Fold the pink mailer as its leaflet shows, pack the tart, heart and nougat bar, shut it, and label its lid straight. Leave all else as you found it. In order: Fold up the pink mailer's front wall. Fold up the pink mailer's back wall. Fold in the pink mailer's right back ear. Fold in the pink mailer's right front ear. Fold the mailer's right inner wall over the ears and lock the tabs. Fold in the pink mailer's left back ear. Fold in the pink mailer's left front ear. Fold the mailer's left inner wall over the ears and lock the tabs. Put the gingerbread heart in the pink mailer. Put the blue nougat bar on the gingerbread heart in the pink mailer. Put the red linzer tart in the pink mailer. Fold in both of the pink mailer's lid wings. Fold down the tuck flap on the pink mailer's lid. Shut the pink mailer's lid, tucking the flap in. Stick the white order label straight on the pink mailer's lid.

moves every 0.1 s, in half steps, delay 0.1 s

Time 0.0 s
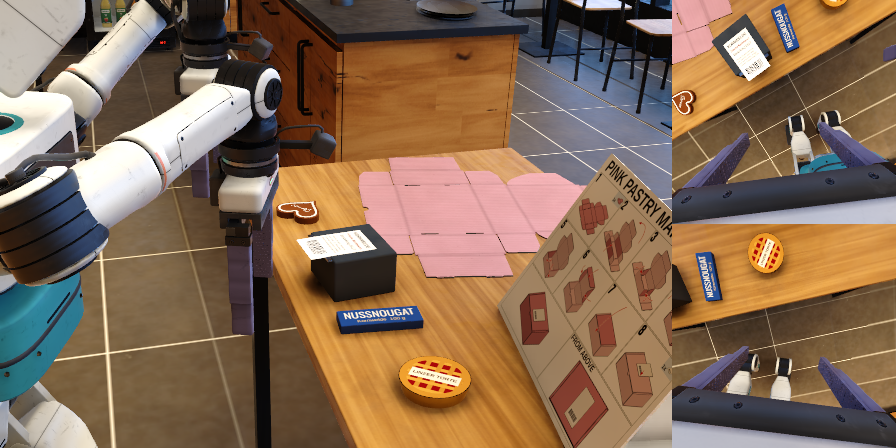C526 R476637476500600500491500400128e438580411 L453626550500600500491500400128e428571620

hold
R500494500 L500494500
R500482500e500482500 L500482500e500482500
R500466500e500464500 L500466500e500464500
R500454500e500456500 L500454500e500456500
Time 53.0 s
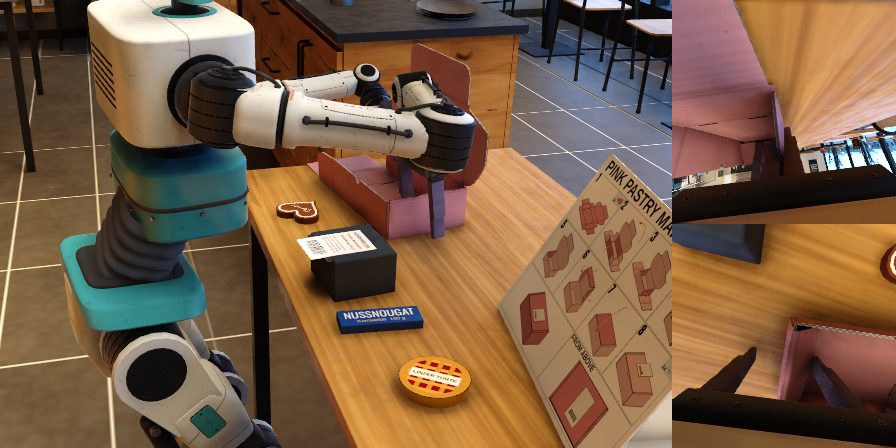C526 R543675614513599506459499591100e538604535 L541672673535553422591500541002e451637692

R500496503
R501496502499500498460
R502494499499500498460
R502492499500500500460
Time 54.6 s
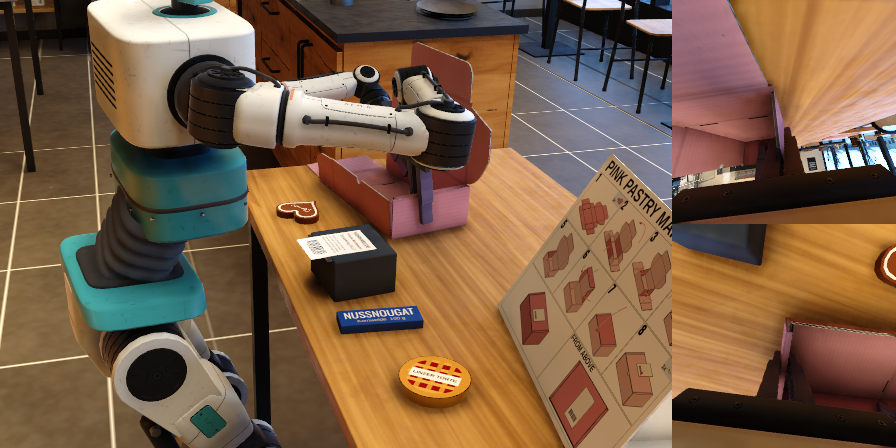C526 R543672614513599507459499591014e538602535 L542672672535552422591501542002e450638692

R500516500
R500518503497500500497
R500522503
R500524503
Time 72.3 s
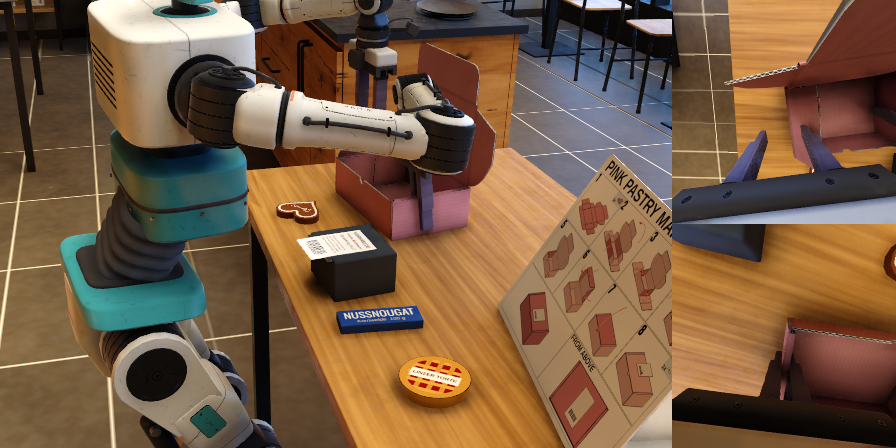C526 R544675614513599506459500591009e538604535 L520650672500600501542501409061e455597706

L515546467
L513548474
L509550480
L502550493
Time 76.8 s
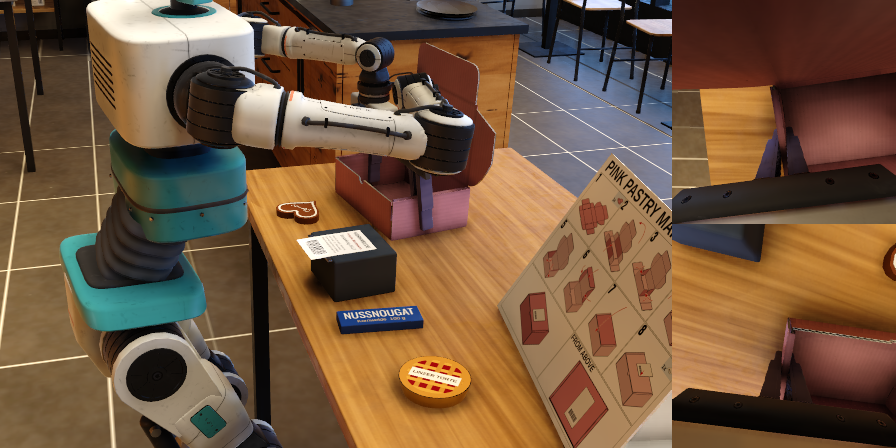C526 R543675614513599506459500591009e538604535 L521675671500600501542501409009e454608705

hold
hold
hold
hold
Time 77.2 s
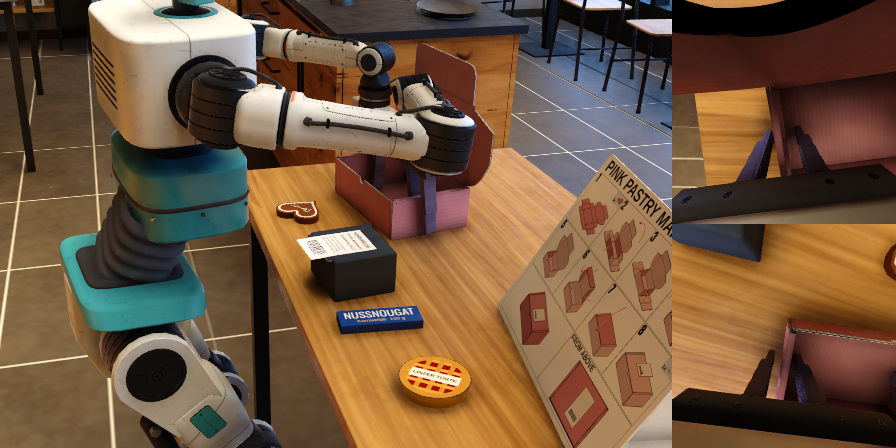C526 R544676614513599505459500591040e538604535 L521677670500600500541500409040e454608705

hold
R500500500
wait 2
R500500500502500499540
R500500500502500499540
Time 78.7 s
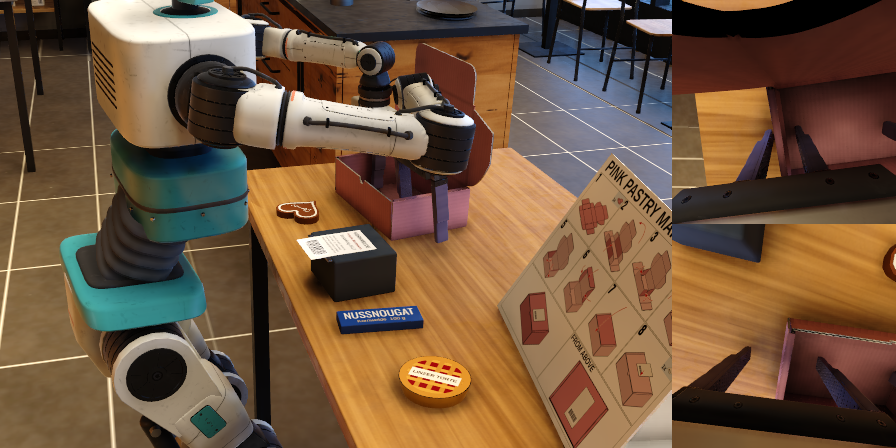C526 R543675614513599506459500591120e538604535 L521677670500600500542500409040e454608705

R500466500 L500468500
R500438500 L500442500
R500416500 L500420500
R497414500500504500500 L497414503e505456503
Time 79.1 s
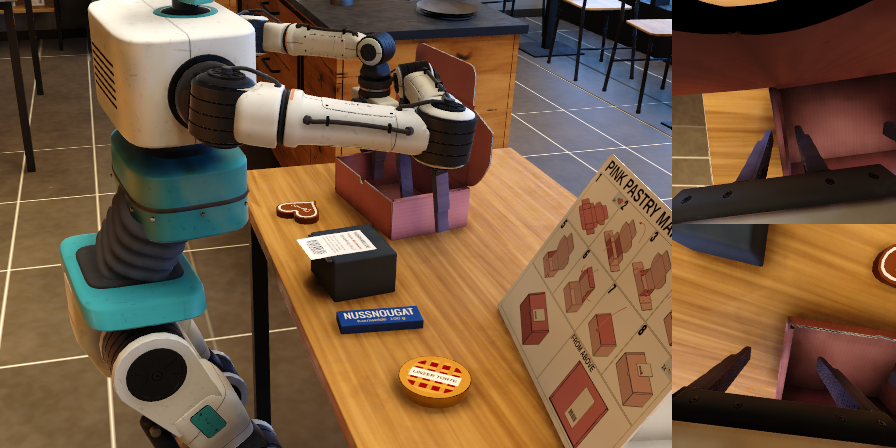C526 R543668614513599506459500591120e538601535 L521670670500600500542500409040e454606705

R491428502501510502500 L495420504500500500500
R481452505503522503500e502470509 L486438514502502499500
R468474511504538505500 L473458530503506495500
R455486514507550505500 L457470551505510491500
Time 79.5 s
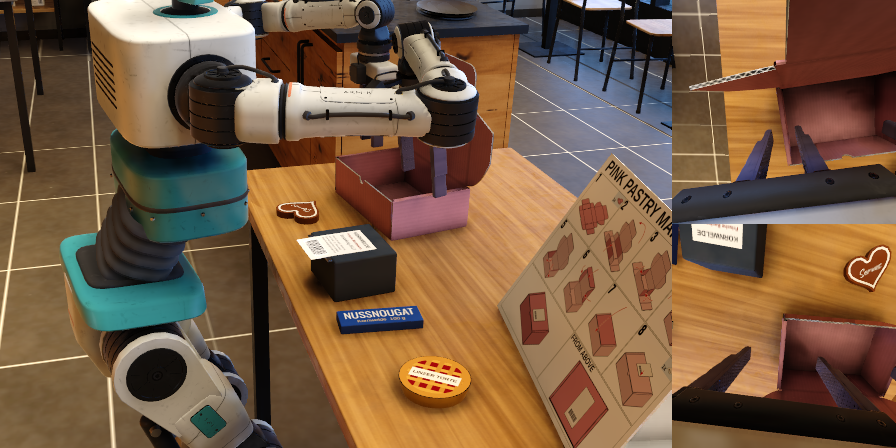C526 R541652615512599506467498595120e539593536 L519653672501600501541500409040e454597707

R450490515508558506500 L438474569507514486500
R447494515509562508500 L428474577509514485500
R447494515509564508500 L430478575509514485500
R449494516509564508500 L443482562508512488500
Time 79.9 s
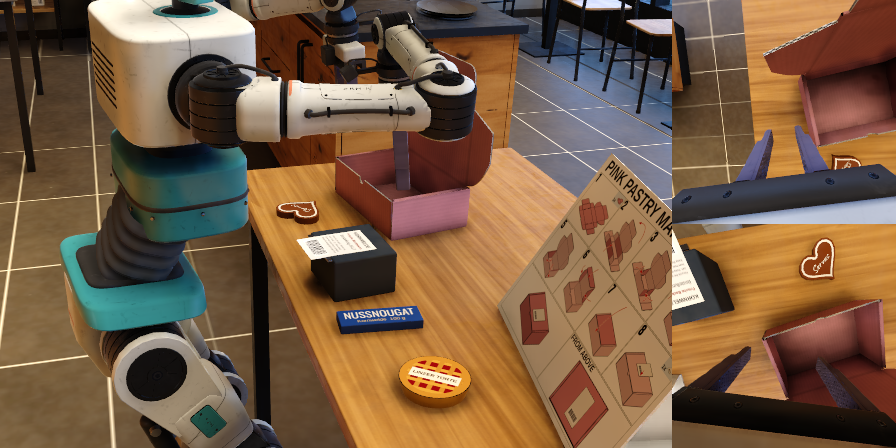C526 R530649618510599507510492599120e539593540 L506646686511599506532502405040e434595717

R449496516509564508500 L459488544505508493500
R447500515509564508500 L477492526503506497500
R447504515509564508500e496502524
R446506516509564508500 L498500501500500500500
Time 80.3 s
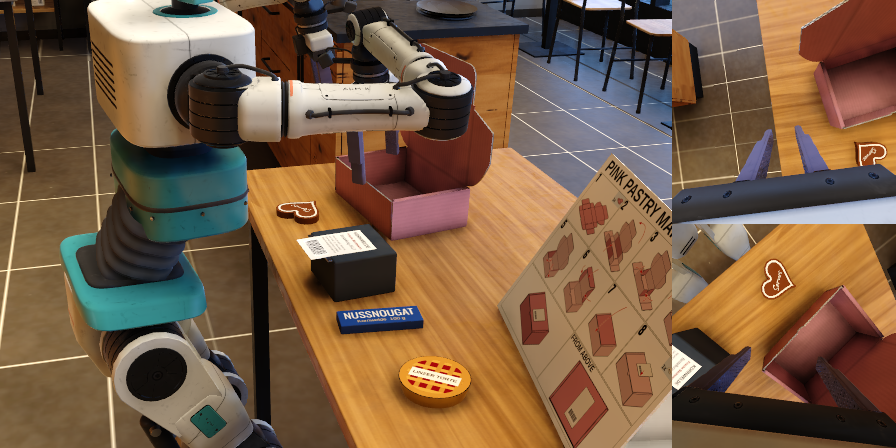C526 R519649621509599510556487582120e538594545 L497643696519598509525504403040e417595720

R446508516509564508500
R446512516509562508500
R447514515509562508500
R447518515510564510500
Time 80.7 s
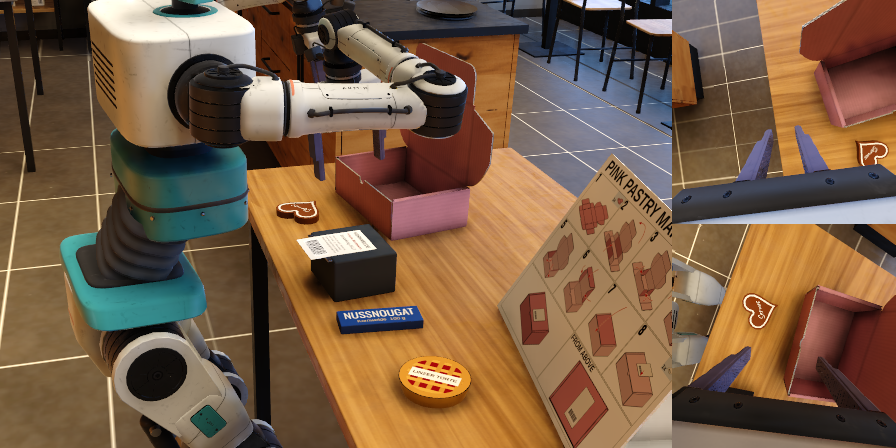C526 R507650625509599513589486544120e537596551 L497643697519598509525504403040e417595720

R447520515510564510500
R449522516509564508500
R447524515508564509500
R447524515508562509500e482518541
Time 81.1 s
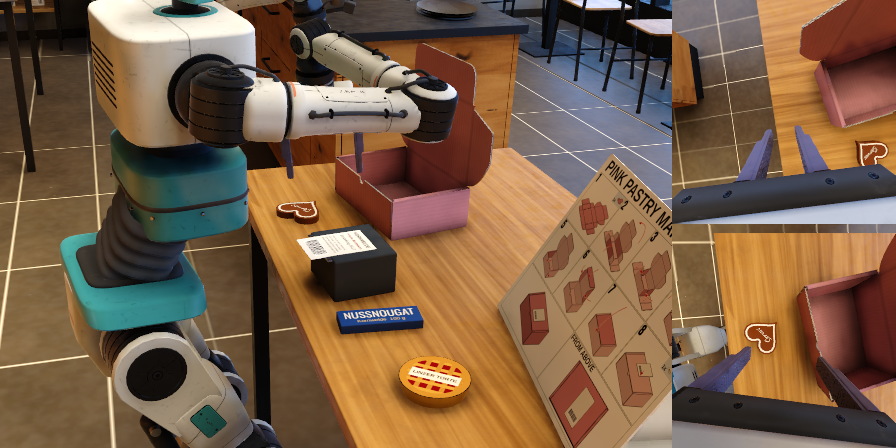C526 R495655628510598515599491496120e534601559 L497643696519598509525504403040e417595720

R449524516509562508500
R455530514508554506500
R466542509507540505500
R479548506505524503500
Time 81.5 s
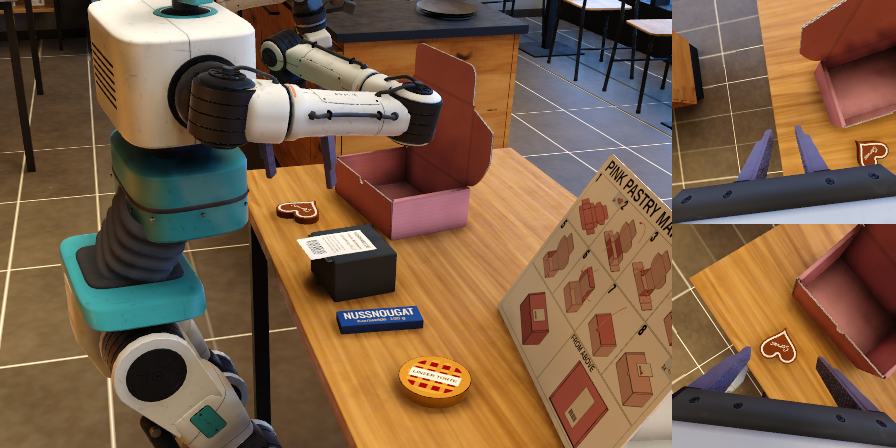C526 R484661631512598516588498452120e529606568 L497643697519598509525504403040e417595720

R490548503501510502500
R498536501
R502516499
R502504499
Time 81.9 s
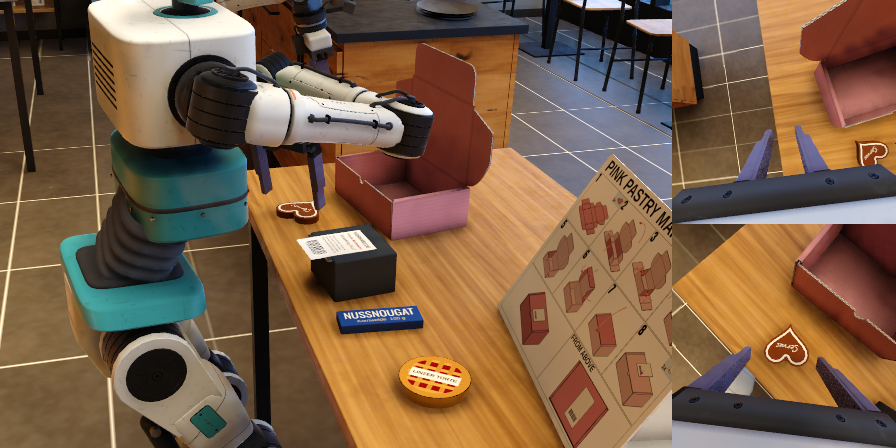C526 R481671632512598517582499442120e527612570 L497643696519598509525504403040e417595720

R500500500
hold
hold
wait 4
R508512504
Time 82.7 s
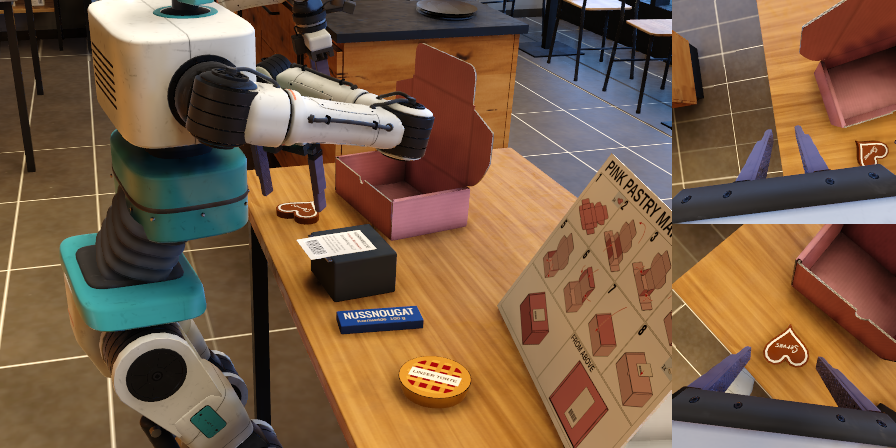C526 R481671632512598517582500442120e527612569 L497643696519598509525504403040e417595720

R515528509
R511534507
R504530502
R502518499
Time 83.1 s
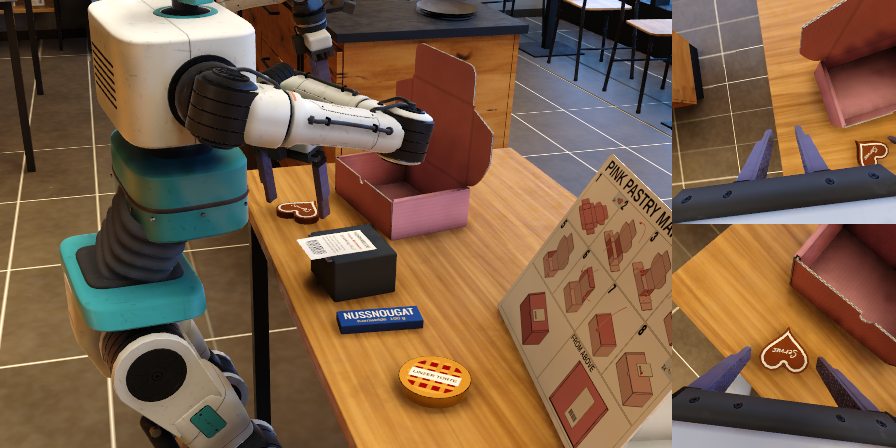C526 R483676633512598517582500442120e527614568 L497643696519598509525504403040e417595720

R500504500
hold
hold
R500500500
hold
hold
R500500500500500500471
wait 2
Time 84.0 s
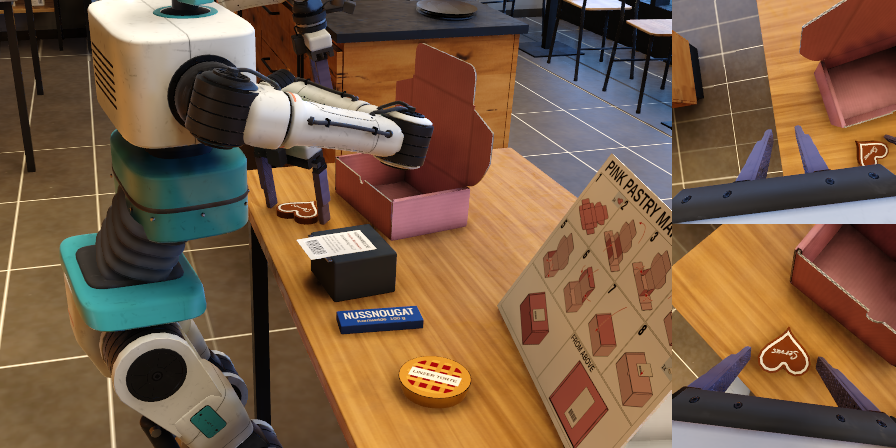C526 R483678633512598517582500442120e527615568 L497643696519598509525504403040e417595720

hold
hold
hold
hold
R500500500500500500496
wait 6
R500486500
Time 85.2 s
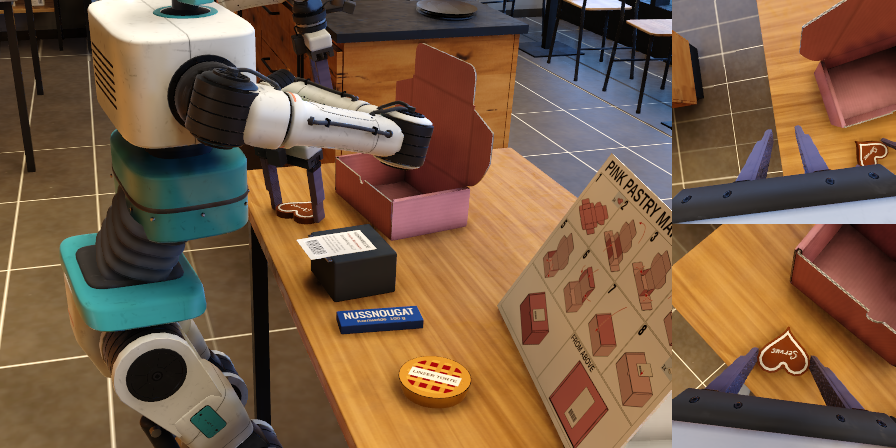C526 R483678633512598517582500442094e527615568 L497643696519598509525504403040e417595720

R500468500
R503446500
R510430500500504500500
R532428497500516500500
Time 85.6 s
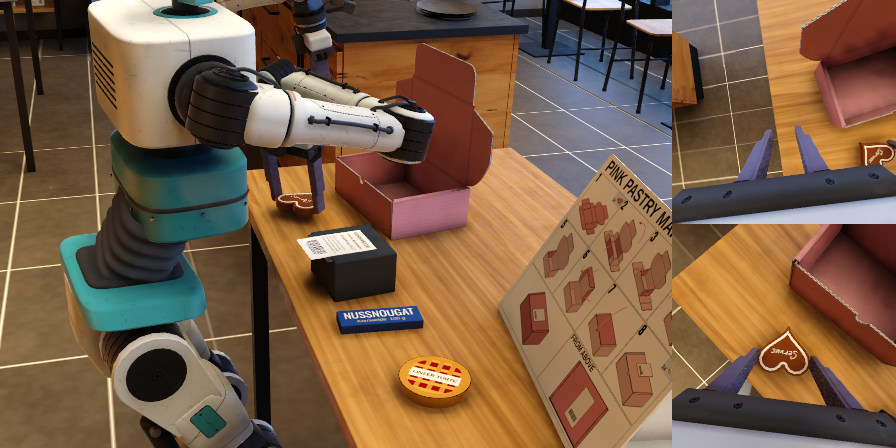C526 R483671633512598517582500442094e528612568 L497643696519598509525504403040e417595720

R556436496500526500500e516460485
R579440495500536500500e526440468
R594440495500544500500e525434464
R607452495500548500500e519454464
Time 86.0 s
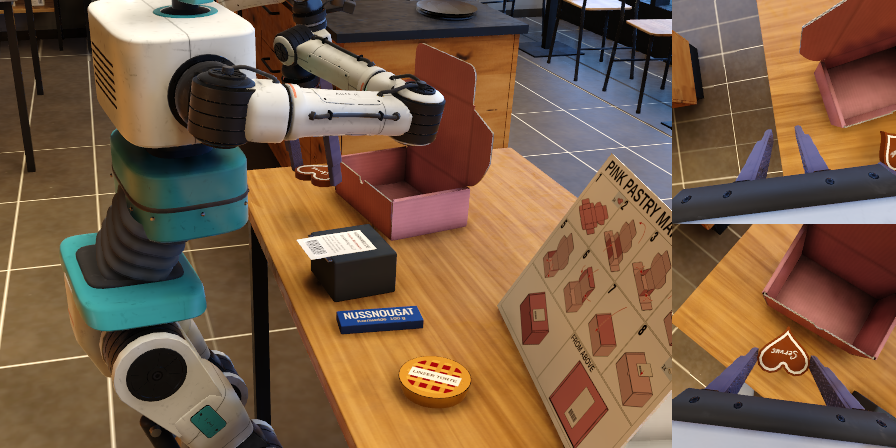C526 R495656632515598515569500428094e531602565 L497643696519598509525504403040e417595720

R613470493500552500500 Le500496500
R611490494500552500500
R604506495500548497500
R580512494500538497500
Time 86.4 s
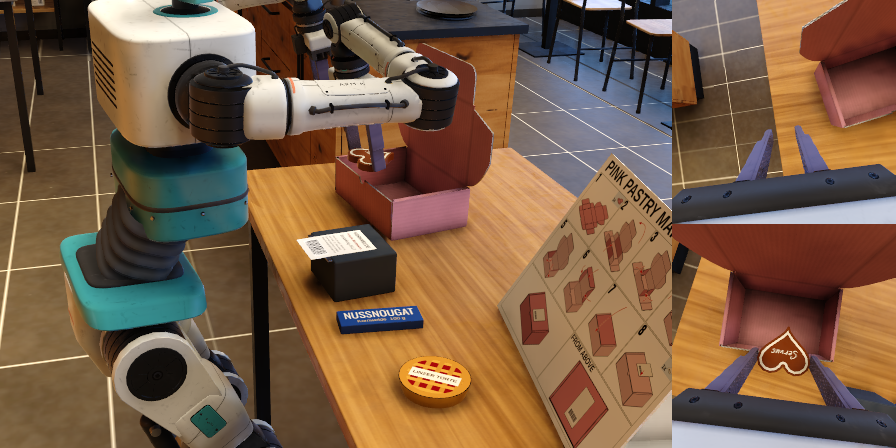C526 R519649631518598508537500407094e535595558 L497643696519598509525504403040e417594720

R554508497500524497500
R527504498500512500500
R507502499500504500500
hold
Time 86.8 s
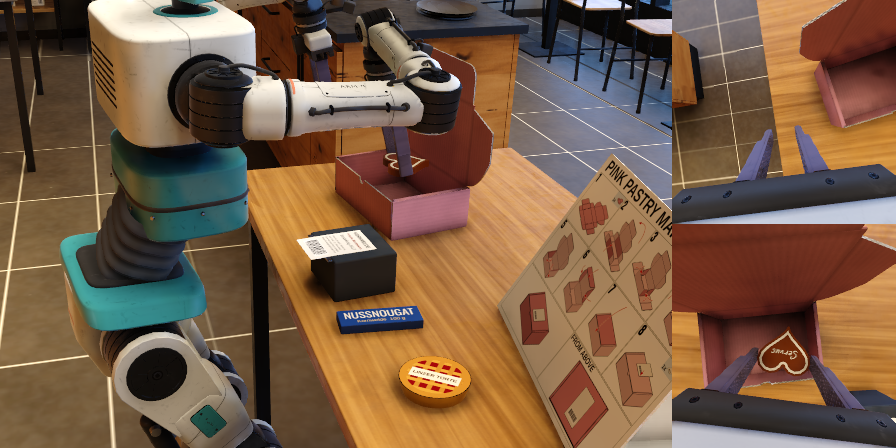C526 R532651630520598503517500401094e535596556 L497643696519598509525504403040e417594720

hold
hold
R499518498
R500540497
